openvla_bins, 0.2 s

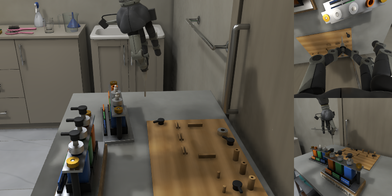R -9 -109 925, 21 88 43, 16 -47 87, 6, tips 0 -16 175, 30 95 176, 0 14 177, -30 95 176. Camera 537, 0 -91 -42

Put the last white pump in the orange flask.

98 114 158 128 130 129 0 128 128 128 128 128 128 128 128 128 128 128 128
